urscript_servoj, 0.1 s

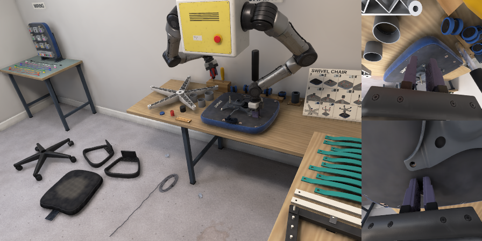R joints 47 26 -130 102 29 -60 -154, 196 -145 714, -1 -6 -100, 100 -9 0, 10. L joints 20 34 -32 79 64 -81 46, 468 279 828, -10 -39 -91, 53 -80 29, 20. Torso joints 484. Base. Camera -1225 -672 1640, 67 53 -52, 55 -82 -14
servoj([0.8226, 0.4497, -2.2602, 1.7755, 0.5050, -1.0389, -2.6827]) # right
rq_move(229) # right
servoj([0.3543, 0.5960, -0.5533, 1.3811, 1.1089, -1.4170, 0.8062]) # left
rq_move(202) # left
set_torso([0.484])
set_base([0.000, 0.000, 0.0000])

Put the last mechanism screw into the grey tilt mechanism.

servoj([0.8332, 0.4840, -2.2522, 1.8505, 0.4441, -1.0759, -2.6341]) # right
rq_move(237) # right
servoj([0.3534, 0.5963, -0.5534, 1.3826, 1.1087, -1.4172, 0.8075]) # left
set_base([0.000, 0.000, -0.0002])
